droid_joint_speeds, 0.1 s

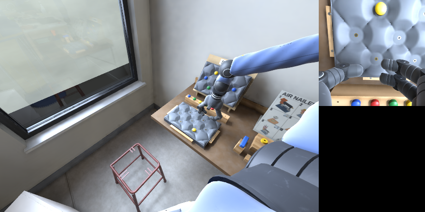R joints -34 108 5 119 -54 -1 104, 526 -585 82, 4 3 -100, 93 36 4, 32, tips 0 -28 159, 15 26 160, -15 26 160. Torso joints 746. Base. Head -25 44. Camera 128 -44 765, 65 -30 -70, -42 -91 0

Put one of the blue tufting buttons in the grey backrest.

[0.44, -0.19, -0.35, -0.34, -0.15, 0.16, -0.47, 0.79, 0.000, 0.000, 0.000, 0.000, 0.000, 0.000, 0.000, 0.000, 0.000, 0.000, 0.000, 0.000, 0.00, 0.00, 0.00]
